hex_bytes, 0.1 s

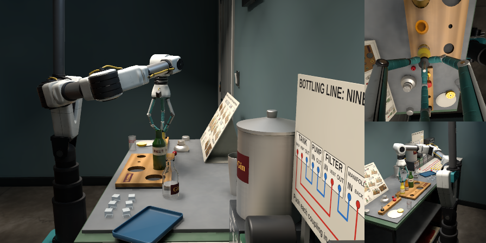R -98 326 1466, -2 100 1, -83 -2 55, 18, tips 0 -18 198, 14 6 198, -13 5 197. Base. Camera 481, 0 19 98, 100 2 0

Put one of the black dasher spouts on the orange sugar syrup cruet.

7FD801816800800800F9A800800800800800800800800800800800800
